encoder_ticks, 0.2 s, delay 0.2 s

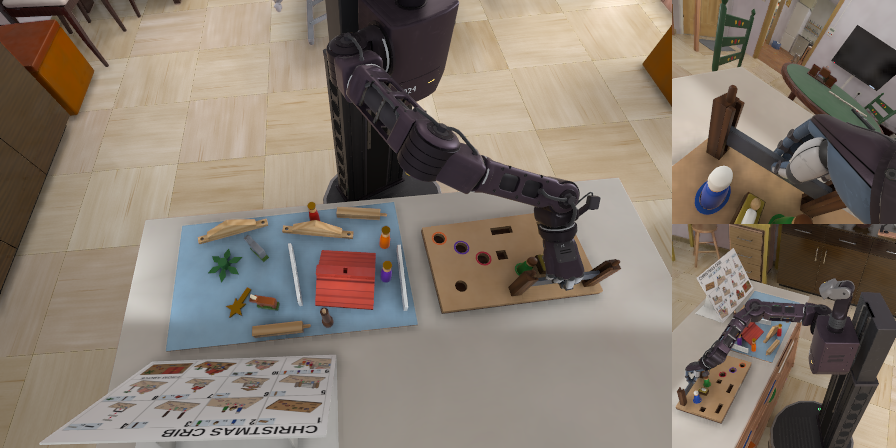R joints 96 6 -117 69 60 -58 106, 650 35 824, 14 17 -98, 93 -36 7, 3, tips 12 33 105, 19 48 105, 6 48 106, -8 36 48, -17 32 45. Torso joints 547. Base. Camera 707 -473 1597, -46 16 -87, 45 89 -7
3142,2111,720,2832,2725,1388,3253,3,12,33,105,19,48,105,6,48,106,-8,36,48,-17,32,45,547,0,0,2048

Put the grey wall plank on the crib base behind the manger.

3097,2101,712,2807,2685,1407,3273,0,12,53,96,18,39,102,5,37,101,-9,36,47,-17,32,45,547,0,0,2048
